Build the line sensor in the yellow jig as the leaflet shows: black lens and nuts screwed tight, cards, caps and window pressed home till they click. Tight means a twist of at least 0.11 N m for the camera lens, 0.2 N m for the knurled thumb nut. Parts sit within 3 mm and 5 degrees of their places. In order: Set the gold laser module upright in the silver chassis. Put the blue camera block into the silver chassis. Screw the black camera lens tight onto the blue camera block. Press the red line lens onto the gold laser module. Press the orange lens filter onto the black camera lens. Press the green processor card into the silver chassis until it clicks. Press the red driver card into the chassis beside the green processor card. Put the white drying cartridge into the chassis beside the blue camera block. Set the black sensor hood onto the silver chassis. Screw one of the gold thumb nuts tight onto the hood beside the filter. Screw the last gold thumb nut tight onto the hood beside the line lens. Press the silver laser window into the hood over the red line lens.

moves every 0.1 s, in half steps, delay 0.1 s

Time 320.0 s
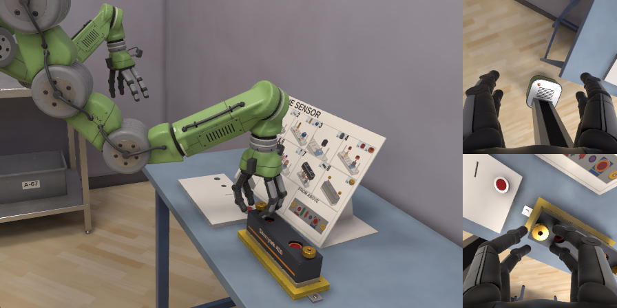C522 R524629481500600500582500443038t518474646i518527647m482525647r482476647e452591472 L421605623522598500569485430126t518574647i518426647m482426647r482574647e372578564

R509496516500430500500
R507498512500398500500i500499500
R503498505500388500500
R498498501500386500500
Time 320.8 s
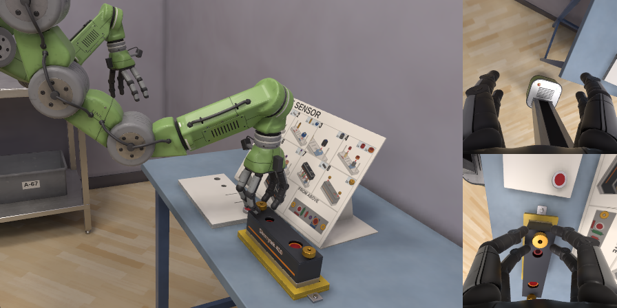C522 R526628484500600500576500564035t518475646i518525646m482525647r482475647e453587473 L421605623522598500569485430126t518574647i518426647m482426647r482574647e372578564

R499500498499386498500
R498500501500386500500
R497498499500388500500
R497498499500386500500
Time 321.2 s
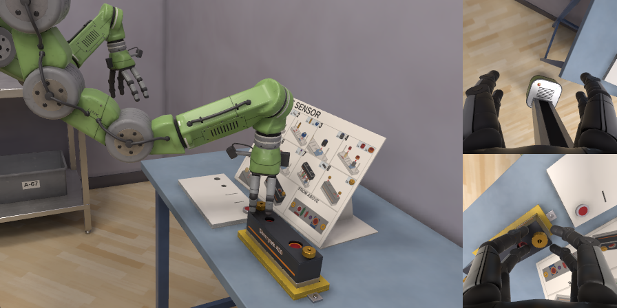C522 R527629484500600500502500600035t518475646i518525646m482525647r482475647e453585473 L421605623521598500569485430126t518574647i518426647m482426647r482574647e372578564

R497500499499386498500
R497498499500386500500
R497498499500388500500
R499498498500386500500
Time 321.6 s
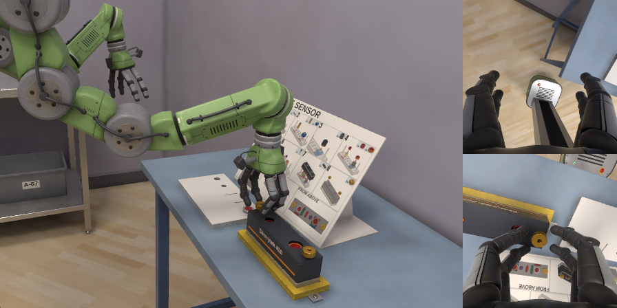C522 R526629484500600500427499568035t518475646i518525646m482525647r482475647e452582473 L421605623521598500569485430126t518574647i518426647m482426647r482574647e372578564

R497498499500386500500
R497498499499388498500
R498498501500388500500
R497498499500386500500
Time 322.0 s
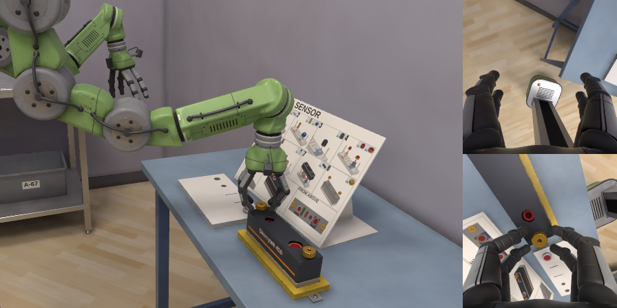C522 R527628484500600500401500490035t518475646i518525646m482525647r482475647e452579473 L421605623521598500569485430126t518574647i518426647m482426647r482574647e372578564

R499498498502386499500
R499498498502388499500
R499498498500388500500
R497498499499386498500
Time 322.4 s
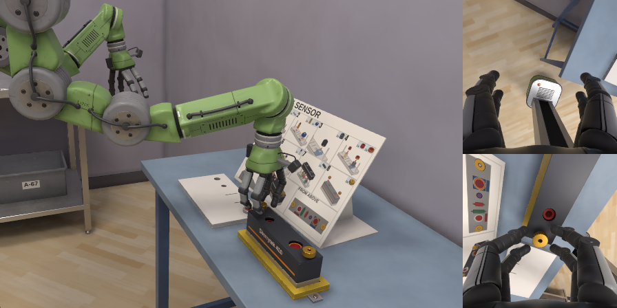C522 R527628484500600500442500419035t518475646i518525646m482525647r482475647e451576472 L421605623521598500569485430126t518574647i518426647m482426647r482574647e372578564

R497498499499386498500
R497500499500388500500
R498502501500388500500
R499502498500412500500
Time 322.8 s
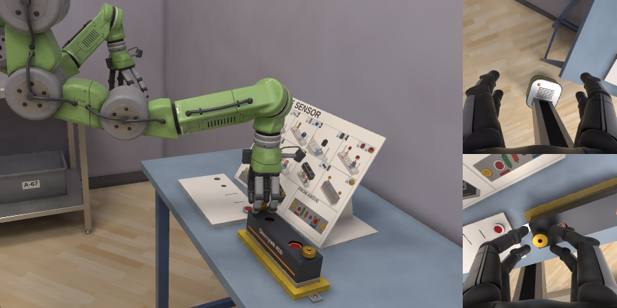C522 R526628484500600500523500403035t518475646i518525646m482525647r482475647e451573473 L421605623521598500569485430126t518574647i518426647m482426647r482574647e372578564

R499502498500458500500
R497500499500490500500
hold
hold
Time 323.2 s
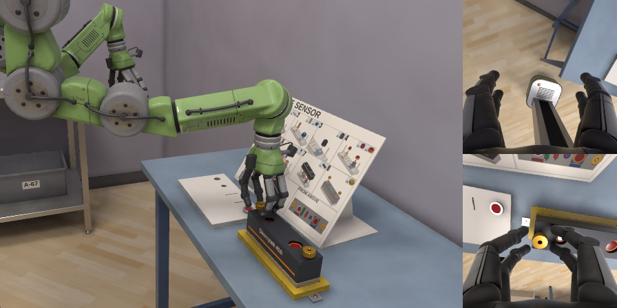C522 R527629484500600499559499419035t518475646i518525646m482525647r482475647e450572473 L421605623521598500569485430126t518574647i518426647m482426647r482574647e372578564

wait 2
Rt500502500i500498500m500497500r500503500
Rt500504500i500496500m500495500r500505500
Rt500504500i500496500m500495500r500505500
Rt500504500i500496500m500495500r500505500
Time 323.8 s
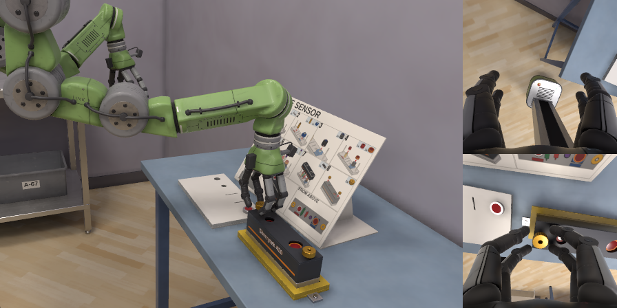C522 R526629484500600499559499419029t518478646i518523646m482522647r482478647e450572473 L421605623521598500569485430126t518574647i518426647m482426647r482574647e372578564

Rt500504500i500496500m500495500r500505500
Rt500504500i500496500m500495500r500505500
Rt500504500i500496500m500495500r500505500
Rt500504500i500496500m500495500r500505500
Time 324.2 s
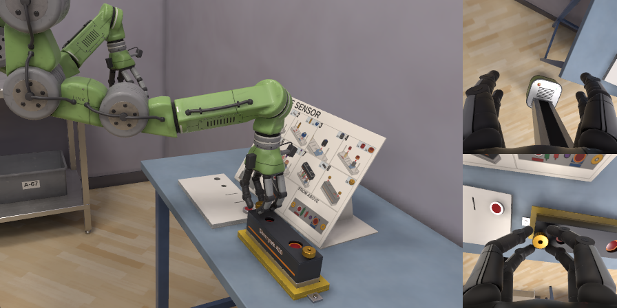C522 R526629484500600499559499419020t518483646i518518646m482516647r482484647e450572473 L421605623521598500569485430126t518574647i518426647m482426647r482574647e372578564

Rt500504500i500496500m500495500r500505500
Rt500504500i500496500m500495500r500505500
Rt500504500i500496500m500495500r500506500
Rt500504500i500496500m500495500r500506500
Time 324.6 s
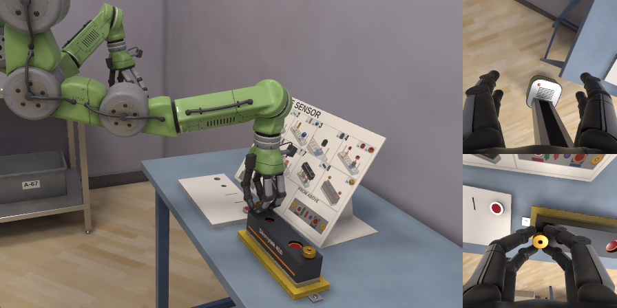C522 R526629484500600499559499419010t518488646i518513646m482510647r482490647e450572473 L421605623521598500569485430126t518574647i518426647m482426647r482574647e372578564

Rt500504501i500496501m500495500r500505500
Rt500504500i500496500
R499498498500506500500t500505500i500495500m500496499
R499498498500546500500t500501499i500498499r500503498
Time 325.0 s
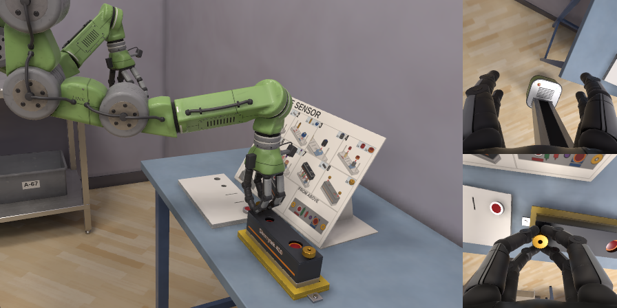C522 R526629484500600499559499419001t518492647i518509647m482507648r482493648e450572473 L421605623521598500569485430126t518574647i518426647m482426647r482574647e372578564

R498500501502590499500t500510495i500486493m500483492r500516492
R498500501502612499500t500519490i500474485m500471483r500529483
R497498499500614500500t500524486i500467478m500464475r500536476
R499498498500614500500i500468479
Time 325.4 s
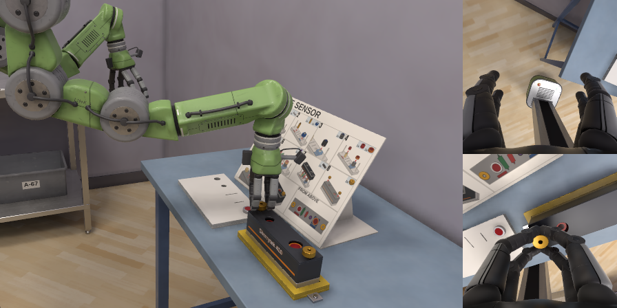C522 R527629484500600500497500400000t519495646i518506645m482506647r482496646e451574472 L421605623521598500569485430126t518574647i518426647m482426647r482574647e372578564

R497498499500616500500t500521487i500471481m500467477r500530478
R497498499500616500500
R497498499500614500500m500465476r500531478
R497498499500614500500r500530479
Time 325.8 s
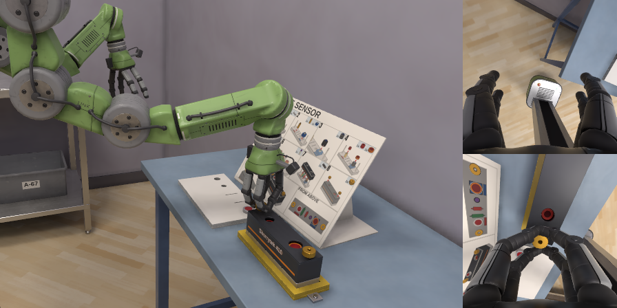C522 R527629484500600500422500437000t519496645i518503644m482505647r482499645e451578472 L421605623521598500569485430126t518574647i518426647m482426647r482574647e372578564

R497498499500614500500
R498498501500614500500r500531479
R498498501500614500500
R497498499500616500500r500529479
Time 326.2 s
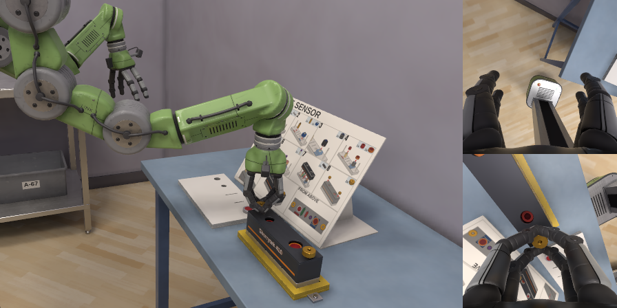C522 R527629484500600500401500517000t520496646i518502644m482506647r482499645e452581473 L421605623521598500569485430126t518574647i518426647m482426647r482574647e372578564

R497498499500616500500
R498498501500614500500
R498498501500614500500r500530479
R497498499500614500500
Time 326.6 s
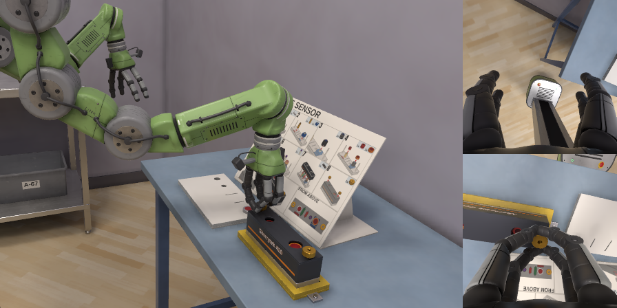C522 R527629484500600500449500586000t520494646i518503644m482506647r482500644e452584473 L421605623521598500569485430126t518574647i518426647m482426647r482574647e372578564

R497496499500616500500r500529480
R497496499500616500500
R498498501500614500500
R497498499500614500500m500463474
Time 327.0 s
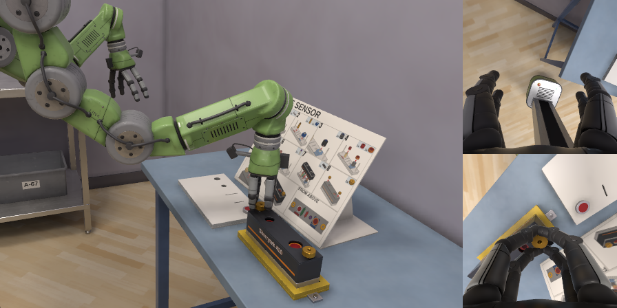C522 R527629484500600500532500595000t520494646i518502644m482507648r482500644e453587473 L421605623521598500569485430126t518574647i518426647m482426647r482574647e372578564

R497496499502614499500r500530480
R498498501502614499500r500528480
R498498501500614500500t499525485
R497496499500614500500
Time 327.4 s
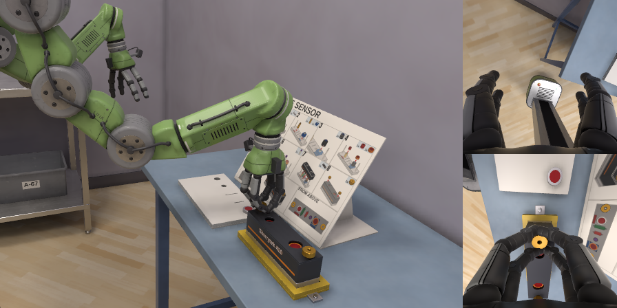C522 R527629484500600500592500538000t520493647i518502644m482507648r482500644e453589473 L421605623521598500569485430126t518574647i518426647m482426647r482574647e372578564

R498496501500614500500r500529480
R498498501500614500500
R498498501500606500500
R497498499502566499500
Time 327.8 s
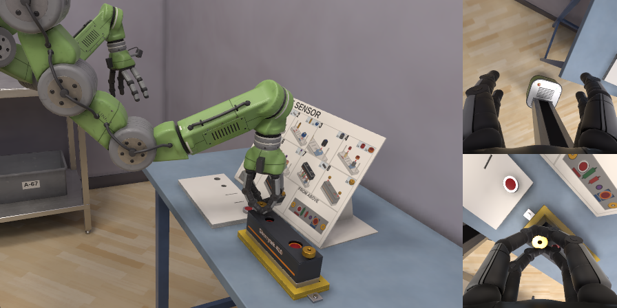C522 R527629484500600500590500456000t520493647i518502644m482508648r482501644e454590473 L421605623521598500569485430126t518574647i518426647m482426647r482574647e372578564

R497498499502524499500
R497498499500506500500t499523487i500476485m500464477r500526483
hold
Rt499525485i500473482m500461473r500529480
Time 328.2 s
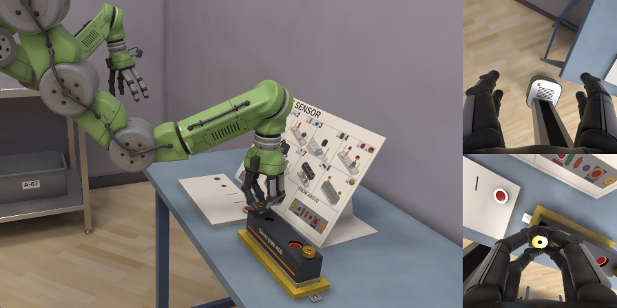C522 R527629484500600500579500439000t520493647i518502644m482509649r482501644e454591473 L421605623521598500569485430126t518574647i518426647m482426647r482574647e372578564

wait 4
R497498502
hold
hold
Rm500462474
Rt499517490i500482489m500471482r500519488
Rt499502496i500501498m500492493r500499498
Rt499490500i500515503m500508498r500483502
Rt499489501i500516504m500509499r500482503
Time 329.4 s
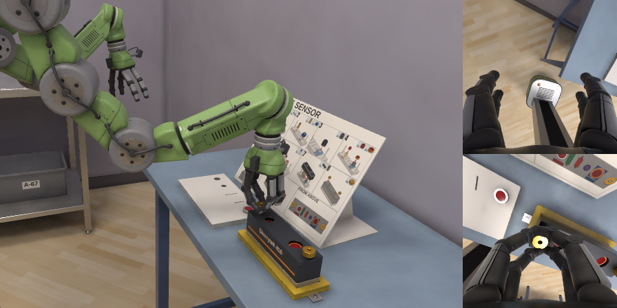C522 R526630484500600500579500439000t519493646i518502643m482508648r482501643e454591473 L421605623521598500569485430126t518574647i518426647m482426647r482574647e372578564

R497494499t500489502i500516504m500511501r500482504
Rt500496501m500506501r500489502
Rt500499500i500502500r500497501
R497498499500492500500
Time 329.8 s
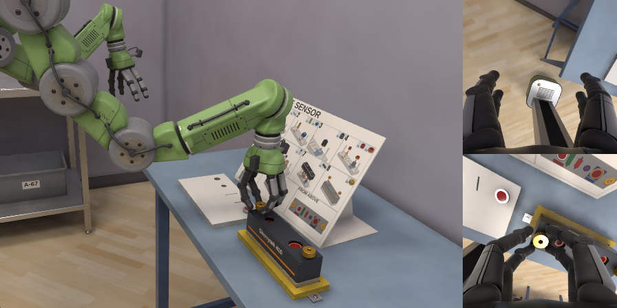C522 R526629485500600500579500439020t519482647i518518647m482517646r482482647e454591473 L421605623522598500569485430126t518574647i518426647m482426647r482574647e372578564

R499496498500452500500r500502500
R499494498500408500500
R497494499500388500500
R497496499500386500500
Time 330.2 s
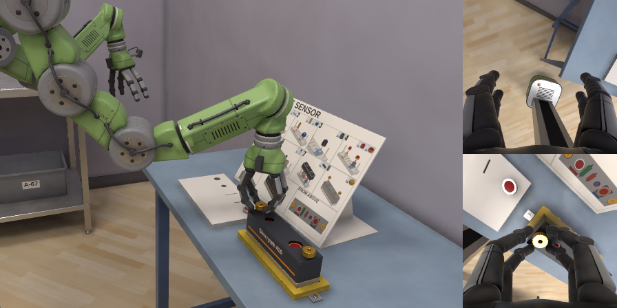C522 R526629484500600500595500470020t518482647i518518647m482518647r482482647e454590473 L421605623521598500569485430126t518574647i518426647m482426647r482574647e372578564

R497498499500384500500
R497498499500384500500
R497500499500384500500
R500498500500384500500
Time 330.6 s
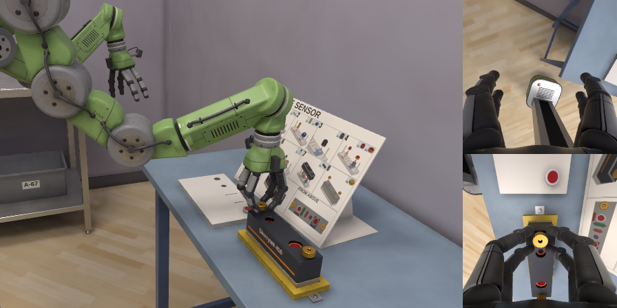C522 R526628484500600500585500553020t518482647i518518647m482518647r482482647e453588473 L421605623521598500569485430126t518574647i518426647m482426647r482574647e372578564

R499498498500384500500
R497498499500384500500
R497500499500384500500
R498498501500384500500
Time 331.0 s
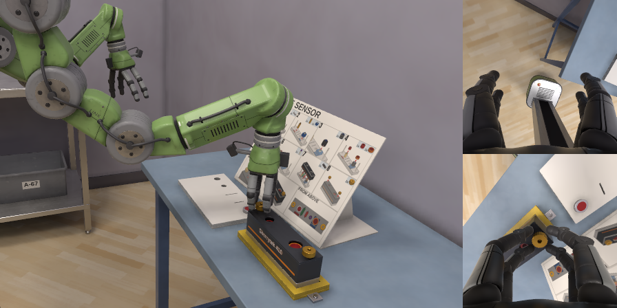C522 R526628484500600500514500599020t518482647i518518647m482518647r482482647e453586473 L421605623521598500569485430126t518574647i518426647m482426647r482574647e372578564

R497498499500386500500
R497498499500384500500
R499500498500384500500
R499498498500384500500
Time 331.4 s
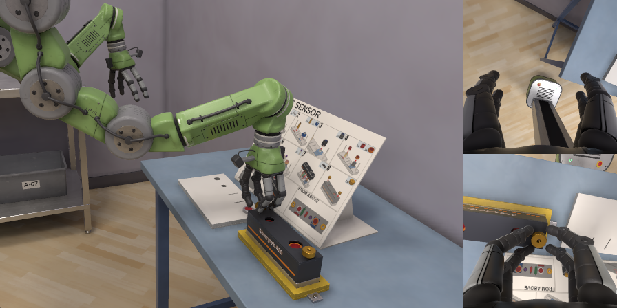C522 R526628485499600500433500574020t518482647i518518647m482518647r482482647e452584473 L421605623521598500569485430126t518574647i518426647m482426647r482574647e372578564

R497498499500384500500
R497498499502384499500
R497498499502384499500
R497498499499384498500
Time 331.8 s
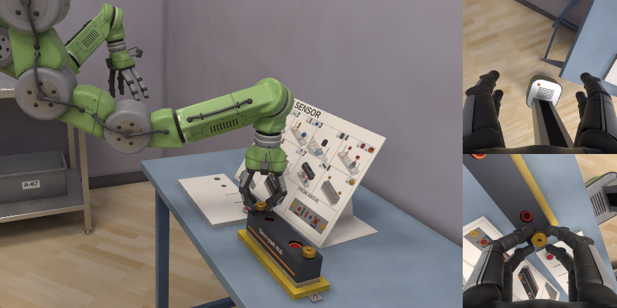C522 R526628485499600500400499497020t518482647i518518647m482518647r482482647e452581473 L421605623521598500569485430126t518574647i518426647m482426647r482574647e372578564

R498498501499384498500
R497500499500384500500
R499498498500384500500
R497498499500384500500
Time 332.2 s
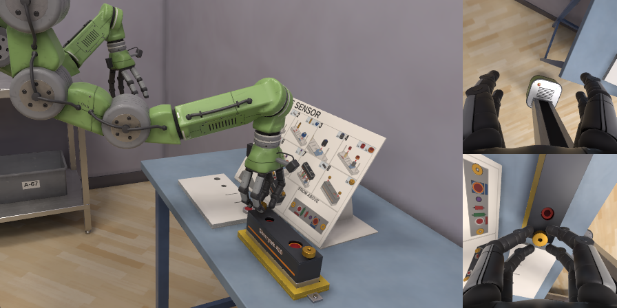C522 R526628485500600500438500422020t518482647i518518647m482518647r482482647e451577473 L421605623521598500569485430126t518574647i518426647m482426647r482574647e372578564

R497498499500384500500
R497500499500386500500
R497502499500386500500
R499504498500394500500
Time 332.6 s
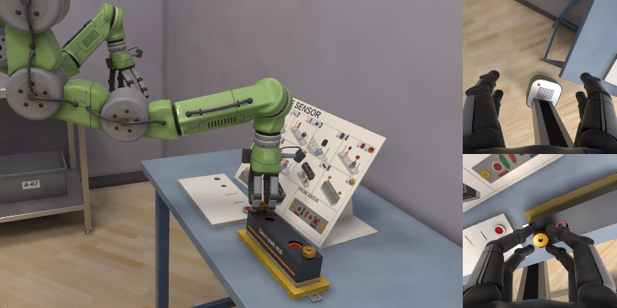C522 R526628485500600500519500402020t518482647i518518647m482518647r482482647e451574473 L421605623521598500569485430126t518574647i518426647m482426647r482574647e372578564

R499502498500432500500
hold
R498498501502496499500
hold
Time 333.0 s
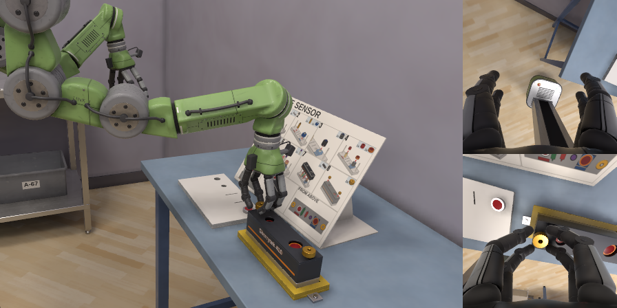C522 R526629484500600499565500424020t518482647i518518647m482518647r482482647e450572473 L421605623521598500569485430126t518574647i518426647m482426647r482574647e372578564

R497500499500500500500
hold
R499498498
hold
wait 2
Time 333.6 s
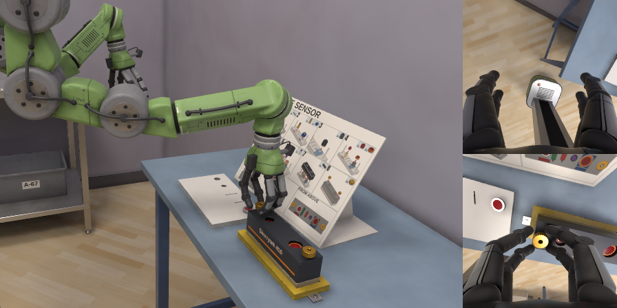C522 R526629484500600500565500424020t518482647i518518647m482518647r482482647e450572472 L421605623521598500569485430126t518574647i518426647m482426647r482574647e372578564

Rt500505500i500495500m500495500r500506500
hold
Rt500505500i500495500m500495500r500506500
Rt500505500i500495500m500495500r500506500
Rt500505500i500495500m500495500r500506500
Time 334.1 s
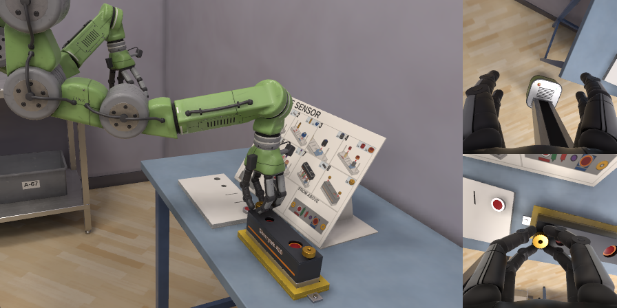C522 R526629484500600500565500424009t518488647i518513647m482513647r482488647e450572472 L421605623521598500569485430126t518574647i518426647m482426647r482574647e372578564

Rt500505500i500495500m500495500r500506500
Rt500505500i500495500m500495500
Rt500504498i500493497m500493497r500508496
Rt500512493i500480489m500480489r500521488
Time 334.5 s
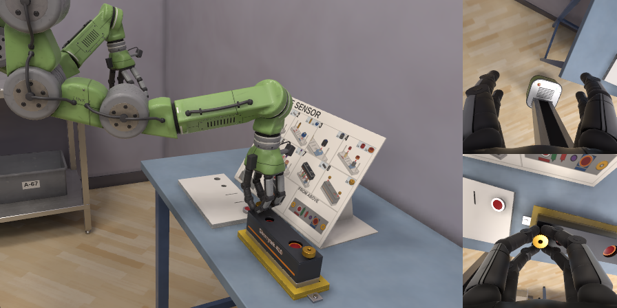C522 R526629484500600500565500424000t518493647i518509647m482509647r482493648e450572472 L421605623521598500569485430126t518574647i518426647m482426647r482574647e372578564

Rt500522488i500469481m500468481r500532480
R497498499500526500500t500517491i500476487m500475486r500525486
R497496499500572500500
R497498499500606500500
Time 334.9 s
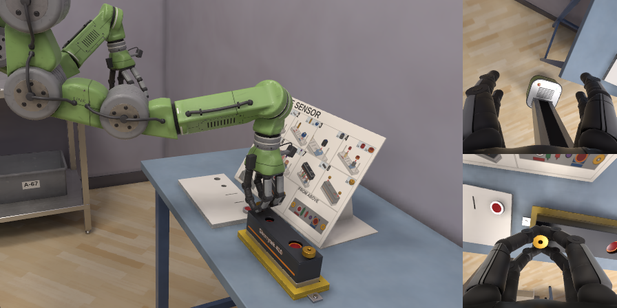C522 R526629484500600500554500416000t519495646i518505645m482507646r482497645e450573472 L421605623521598500569485430126t518574647i518426647m482426647r482574647e372578564

R497498499500616500500t499517491i500476486m500473485r500525485
R497498499499616498500t499520489i500473483m500470482r500528482
R497498499499616498500t499522487i500470480m500467479r500531479
R497496499500616500500t500523486i500469479m500466478r500532478
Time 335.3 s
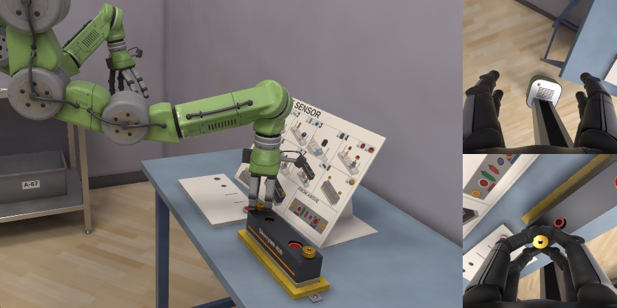C522 R527629485500600500472500404000t519495646i518505645m482507646r482497645e451576473 L421605623521598500569485430126t518574647i518426647m482426647r482574647e372578564

R497496499500616500500
R497498499500618500500
R496498500500616500500
R496496500500616500500
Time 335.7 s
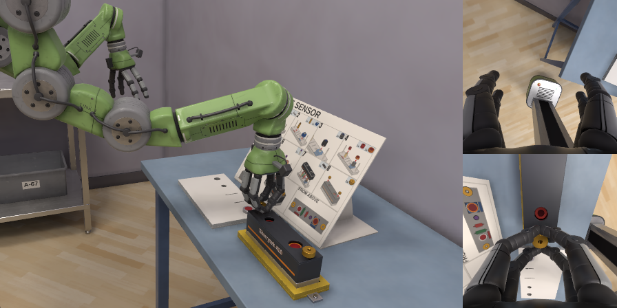C522 R527629484500600500408500460000t519495646i518505645m482507646r482497645e451579473 L421605623521598500569485430126t518574647i518426647m482426647r482574647e372578564

R497498502500618500500
R498498501500616500500
R496496500500616500500
R497496502500616500500
